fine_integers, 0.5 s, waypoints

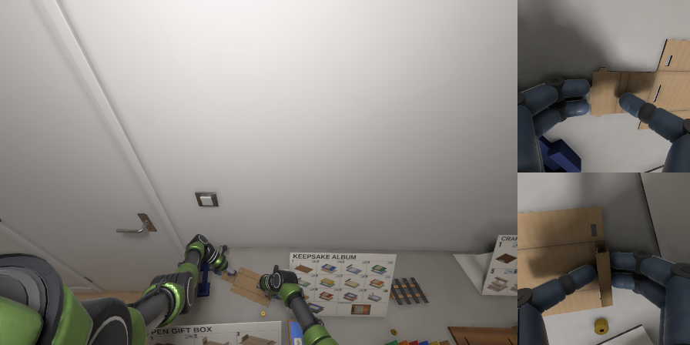R 434 20 6, 5 -13 -99, -15 -98 12, 13, tips 0 -17 129, 12 13 131, -12 13 131. L 473 259 3, -2 -18 -98, -16 -97 18, 28, tips 0 24 130, 12 -22 130, -12 -21 130. Base. Camera 116 18 1043, 72 15 -68, 20 -98 0
43372,2039,582,30073,-2214,922,1270,0,-1665,12934,1151,1334,13062,-1152,1297,13085,47277,25917,310,29490,-2454,-75,2841,0,2397,12997,1151,-2162,13040,-1152,-2146,13025,0,0,0

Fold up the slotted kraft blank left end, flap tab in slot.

43400,2248,-101,30522,-2295,953,3055,0,-2490,12956,1152,2234,13062,-1151,2297,13085,47232,25912,226,29514,-2467,-54,2833,0,2375,12989,1152,-2241,13088,-1151,-2242,13088,-25,-19,-1
